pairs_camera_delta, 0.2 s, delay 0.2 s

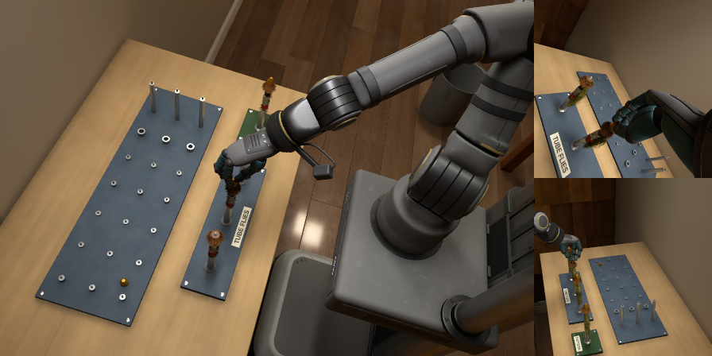R -53 1 751, -26 50 83, -95 2 -31, 1, tips 12 34 103, 21 47 106, 5 48 105. Base. Camera 802, 16 -52 -84

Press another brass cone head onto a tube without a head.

position x=+0 y=+3 z=+6 rotation rx=+0.1 ry=+0.5 rz=-0.2 grip=-1 thumb thumb_x=+2 thumb_y=+9 thumb_z=-3 index index_x=-3 index_y=-8 index_z=-3 middle middle_x=+0 middle_y=-8 middle_z=-4 | base forward=+0 left=+0 turn_left=+0.0
